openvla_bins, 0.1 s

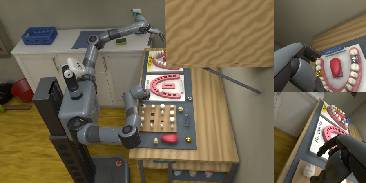R 43 66 1646, 11 72 69, 30 -68 67, 31, tips 16 14 123, 26 79 125, 6 44 75, -13 40 66. L 144 -378 1895, 11 72 69, -95 28 -15, 96, tips 17 13 122, 29 -106 123, 6 -107 125, -18 -107 121. Camera 1270, -9 -72 -69

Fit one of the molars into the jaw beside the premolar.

128 128 128 128 128 128 82 128 128 128 128 128 128 128 128 128 128 128 128 128 128 128 128 128 128 255 128 128 128 128 128 128 128 128 128 128 128 128
